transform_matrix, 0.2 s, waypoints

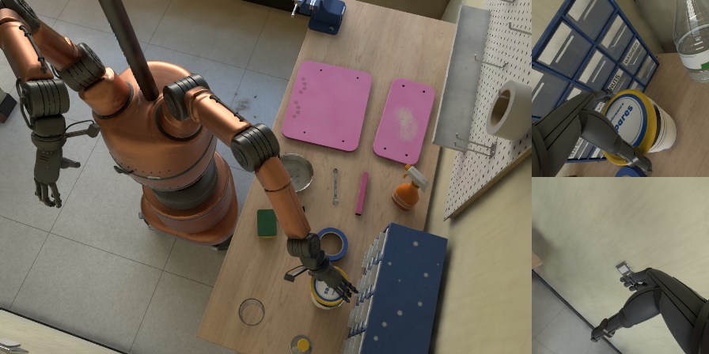R 422 73 583, 0 0 -100, 100 0 0, 81, tips 13 -10 103, 18 89 104, 3 90 105, -11 90 102. L 372 710 146, 1 -1 -100, -28 -96 0, 81, tips 12 18 100, 21 -114 89, 3 -112 99, -14 -121 83. Camera 643 626 1519, -37 -13 -92, -31 95 -1
right matrix: -0.001 1.000 0.000 0.422 1.000 0.001 0.000 0.073 0.000 0.000 -1.000 0.583; gripper: 0.081; thumb: 0.013 -0.010 0.103; index: 0.018 0.089 0.104; middle: 0.003 0.090 0.105; ring: -0.011 0.090 0.102
left matrix: 0.959 -0.283 0.012 0.372 -0.283 -0.959 -0.008 0.710 0.014 0.004 -1.000 0.146; gripper: 0.081; thumb: 0.012 0.018 0.100; index: 0.021 -0.114 0.089; middle: 0.003 -0.112 0.099; ring: -0.014 -0.121 0.083

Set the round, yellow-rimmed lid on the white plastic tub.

right matrix: 0.000 1.000 0.000 0.423 1.000 0.000 0.000 0.072 0.000 0.000 -1.000 0.583
left matrix: 0.957 -0.289 0.012 0.373 -0.289 -0.957 -0.006 0.723 0.013 0.002 -1.000 0.146; thumb: 0.012 0.016 0.101; index: 0.021 -0.116 0.087; middle: 0.003 -0.109 0.100
